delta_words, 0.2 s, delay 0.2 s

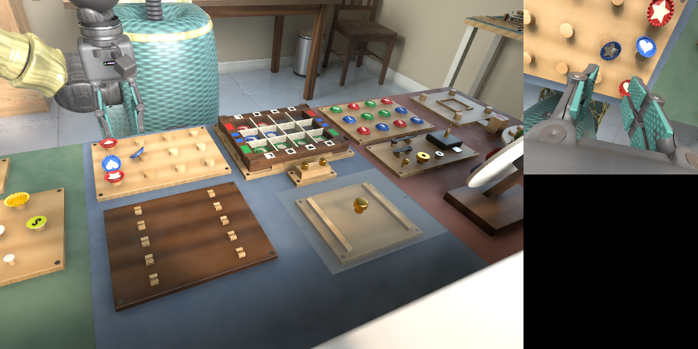R -242 319 558, 1 100 0, -91 1 -42, 43. Camera 381, 4 61 79, 100 -7 0

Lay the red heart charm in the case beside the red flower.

R left 31 near 6 tipleft 1
